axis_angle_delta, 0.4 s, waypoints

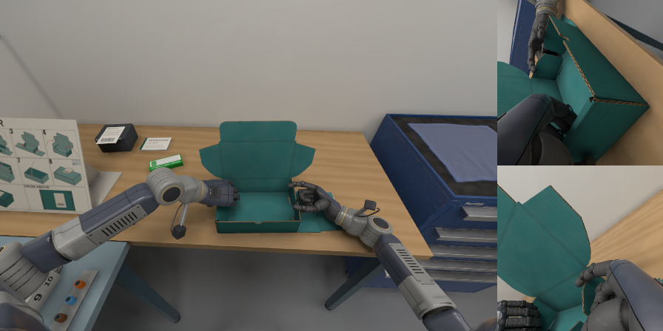R 498 -145 59, -3 100 -6, 100 3 6, 46, tips 36 7 123, 26 92 125, 6 44 73, -10 41 65, -21 39 59. L 506 82 35, 49 5 -87, -3 100 4, 25, tips 15 -29 123, 21 -69 125, 4 -69 124, -12 -66 122, -27 -68 109. Base. Camera 112 -1 586, 71 0 -70, -1 -100 0

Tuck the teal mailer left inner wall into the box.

right position: 0.0 0.1 -1.0; rotation: -0.53 0.84 0.11 1.0; gripper: 5.1; thumb: -0.9 -0.5 0.0; index: -0.5 0.0 0.0; middle: 0.0 0.0 0.0; little: 0.0 0.0 0.0
left position: 0.2 0.4 -0.2; rotation: -0.07 -0.99 -0.09 16.9; gripper: 0.6; thumb: 0.1 -0.8 -0.1; index: -0.1 0.6 -0.1; middle: 0.0 0.3 0.0; ring: 0.0 0.1 0.0; little: 0.0 0.2 0.0
base: 0.0 0.0 0.0
